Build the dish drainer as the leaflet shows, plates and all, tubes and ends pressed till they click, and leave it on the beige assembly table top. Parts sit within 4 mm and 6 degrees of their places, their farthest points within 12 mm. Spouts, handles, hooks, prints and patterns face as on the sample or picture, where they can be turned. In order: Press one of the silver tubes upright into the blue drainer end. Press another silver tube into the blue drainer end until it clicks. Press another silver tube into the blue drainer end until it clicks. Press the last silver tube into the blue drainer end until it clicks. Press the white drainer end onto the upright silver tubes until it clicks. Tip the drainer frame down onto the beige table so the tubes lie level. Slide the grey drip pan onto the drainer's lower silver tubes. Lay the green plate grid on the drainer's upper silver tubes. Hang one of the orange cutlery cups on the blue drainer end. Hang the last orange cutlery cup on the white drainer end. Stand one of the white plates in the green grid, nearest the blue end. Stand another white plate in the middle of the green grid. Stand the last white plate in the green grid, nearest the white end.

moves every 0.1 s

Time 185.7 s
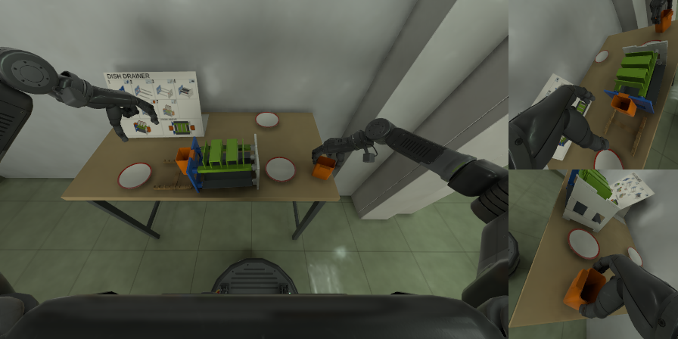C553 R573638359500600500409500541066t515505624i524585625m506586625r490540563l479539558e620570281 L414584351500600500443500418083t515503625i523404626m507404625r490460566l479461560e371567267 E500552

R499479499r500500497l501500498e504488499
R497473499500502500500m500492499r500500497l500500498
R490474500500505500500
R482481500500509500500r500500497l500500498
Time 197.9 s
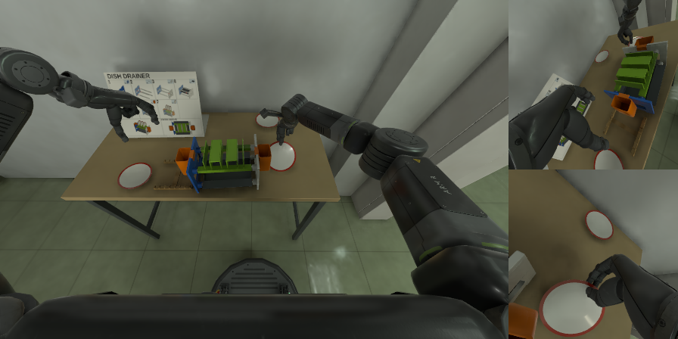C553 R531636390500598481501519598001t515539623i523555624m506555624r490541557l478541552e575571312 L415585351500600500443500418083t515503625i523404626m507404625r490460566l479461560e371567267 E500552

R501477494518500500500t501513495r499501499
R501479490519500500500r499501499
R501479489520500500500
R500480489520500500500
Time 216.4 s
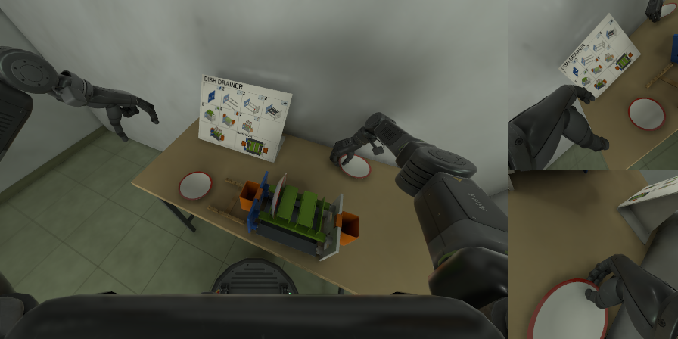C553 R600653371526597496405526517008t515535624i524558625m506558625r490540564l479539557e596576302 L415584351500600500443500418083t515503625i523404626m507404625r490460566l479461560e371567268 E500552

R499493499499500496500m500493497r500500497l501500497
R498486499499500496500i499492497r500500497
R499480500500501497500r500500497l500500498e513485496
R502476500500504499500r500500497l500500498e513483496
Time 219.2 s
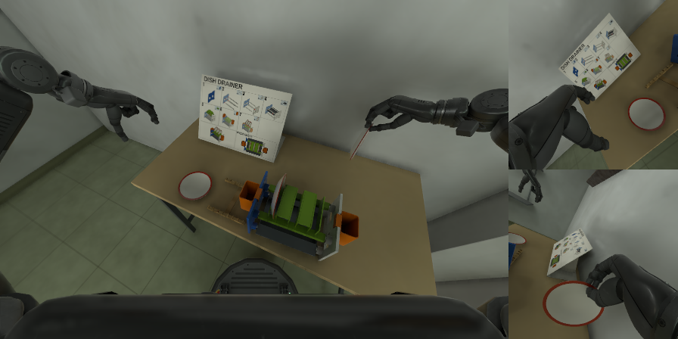C553 R590586356458588522438455564000t515539623i523554624m506555623r490543556l478542551e634558256 L414584351500600500443500418083t515503625i523404626m507404625r490460566l479461560e371567268 E500552

R463472471495493506500
R461476469495493506500
R460480468495493506500
R459484467494493506500t502513495m500497500
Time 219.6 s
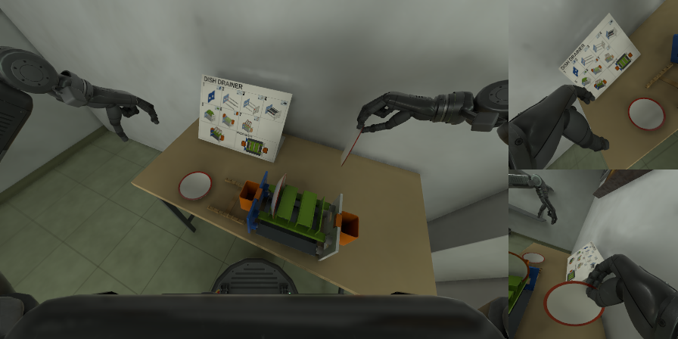C553 R574577343449585511436454561000t515539623i523554624m506555623r490543556l478542551e636555252 L414584351500600500443500418083t515503625i523404626m507404625r490460566l479461560e371567268 E500552

R458487467494493506500
R457491467494493505500
R458495467494493505500
R457499467494492506500e501496500
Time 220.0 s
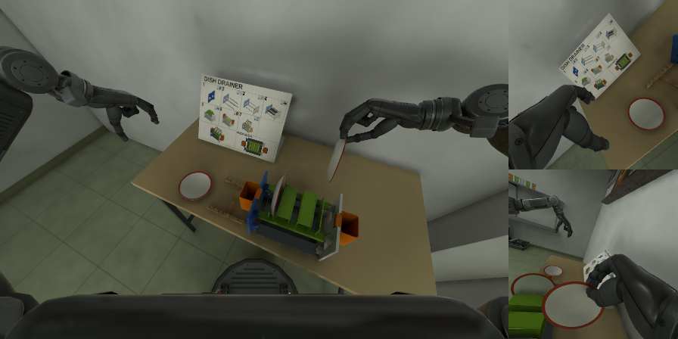C553 R557574329443582499433454559000t515539623i523554624m507555624r490543556l478542551e636555250 L414584351500600500443500418083t515503625i523404626m507404625r490460566l479461560e371567268 E500552

R457502467493492506500e499500503
R458505468493492505500i499495498m499495498e499504506
R460510469492492505500e497506511
R467509475494493505500
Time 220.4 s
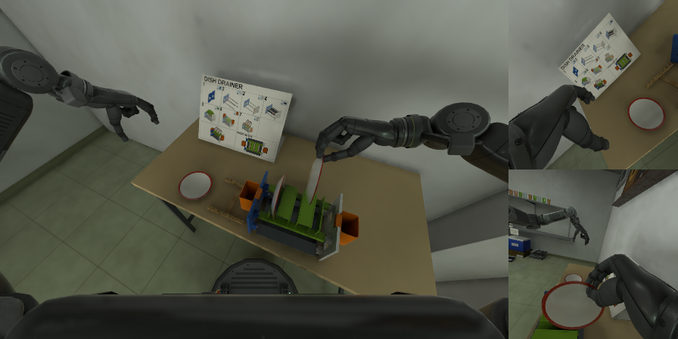C553 R539577316438577484430455556000t515539623i524554624m506555624r490543556l478542551e636555252 L414584351500600500443500418083t515503625i523404626m507404625r490460566l479461560e371567268 E500552

R477507482495495503500
R487504489497497502500
R495501495
hold
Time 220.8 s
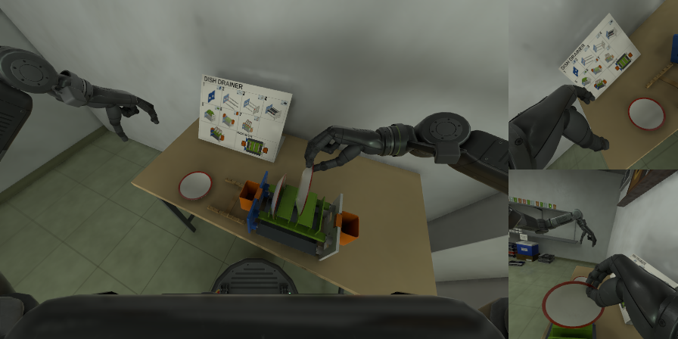C553 R534579312437575479429455554000t515539623i524554624m506555624r490543556l478542551e635557254 L414584351500600500443500418083t515503625i523404626m507404625r490460566l479461560e371567268 E500552

hold
Ri499495499l501499502
hold
R500499500
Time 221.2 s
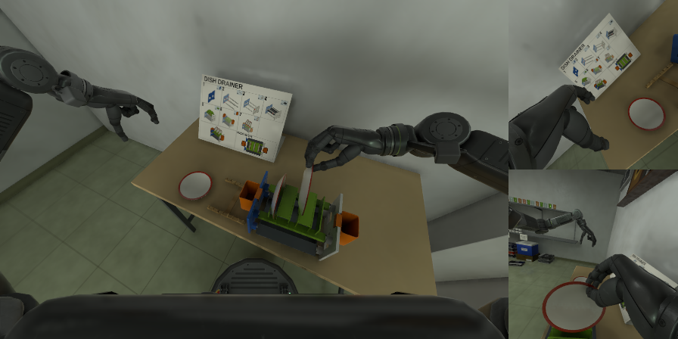C553 R535579312437575479429455554000t515539623i524554625m506555624r490543556l479541552e635557254 L414584351500600500443500418083t515503625i523404626m507404625r490460566l479461560e371567268 E500552

Rl501499501
hold
Rl501499501
hold
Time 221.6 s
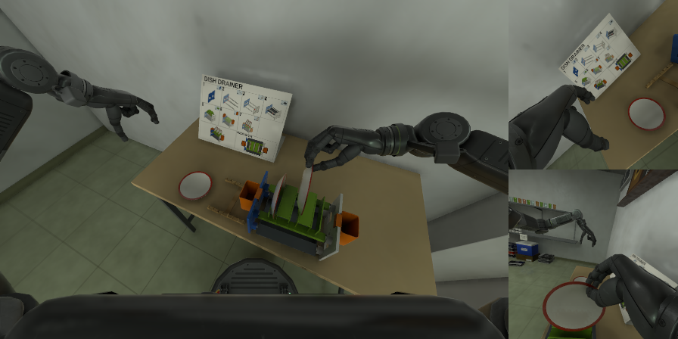C553 R534579312437575479429455554000t515539623i524554625m506555624r490543556l479540553e635557254 L414584351500600500443500418083t515503625i523404626m507404625r490460566l479461560e371567268 E500552

hold
hold
hold
hold
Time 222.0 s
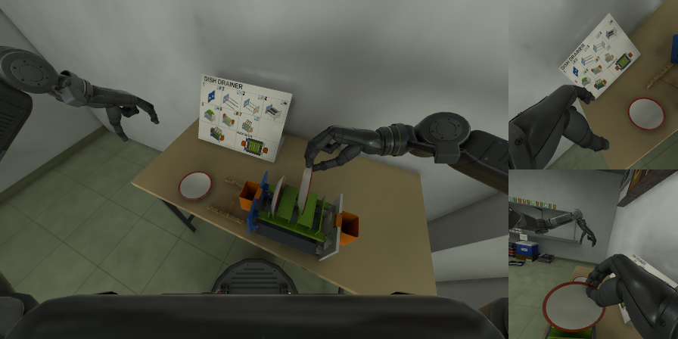C553 R534579312437575479429455554000t515539623i524554625m506555624r490543556l479540553e635557254 L414584351500600500443500418083t515503625i523404626m507404625r490460566l479461560e371567268 E500552

hold
R501504500499501502500
R501508500498502505500
R502512500497504506500
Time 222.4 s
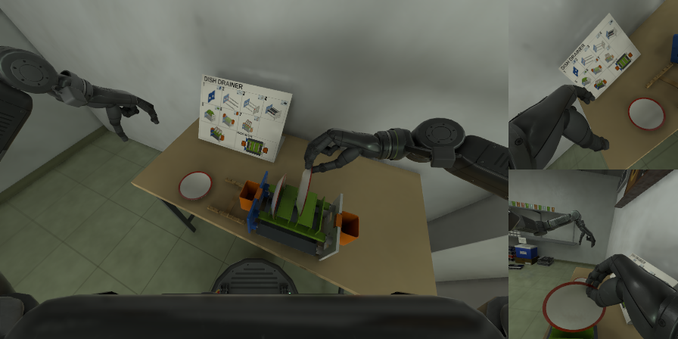C553 R534581312433571479432453556000t515539623i524554625m506555624r490543556l479540553e635557253 L414584351500600500443500418083t515503625i523404626m507404625r490460566l479461560e371567268 E500552

R502514500497504506500
R502515500498503504500
R501514500
R502513499
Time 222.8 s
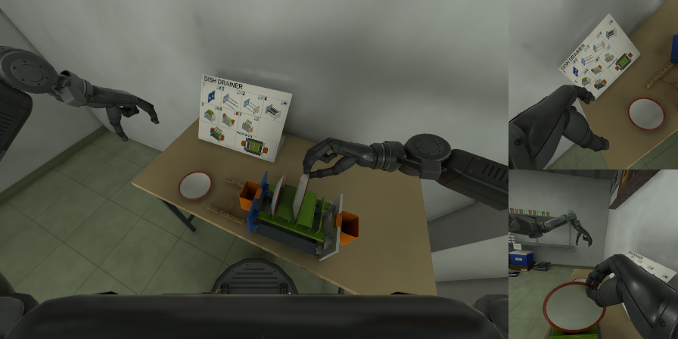C553 R535587312429568480436451560000t515539623i524554625m506555624r490543556l479540553e636559252 L414584351500600500443500418083t515503625i523404626m507404625r490460566l479461560e371567268 E500552

R502513498
R503512498
R503511499
R503511499
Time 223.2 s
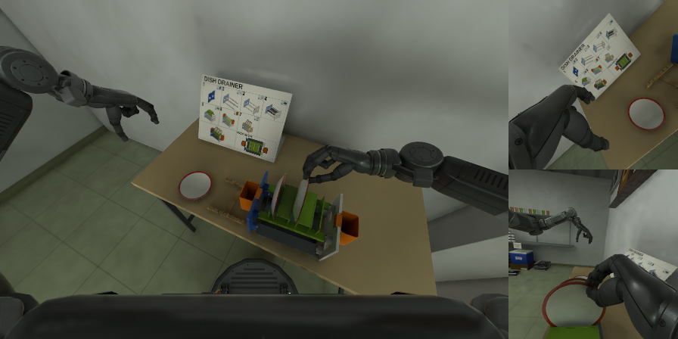C553 R536592312429568480436451560000t515539623i524554625m506555624r490543556l479540553e636560251 L414584351500600500443500418083t515503625i523404626m507404625r490460566l479461560e371567268 E500552

R502511499
R501511500
R501510500
R500510499
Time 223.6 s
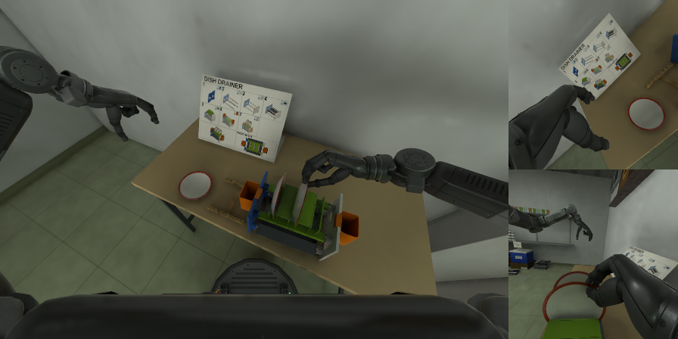C553 R536597311429568480436452560000t515539623i524554625m506555624r490543556l479540553e635561251 L414584351500600500443500418083t515503625i523404626m507404625r490460566l479461560e371567268 E500552

R500508499
R500505500
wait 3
Rt501507498i499498499m500498499l500499501
R500500499t500501500i500499500m500499500l500500501
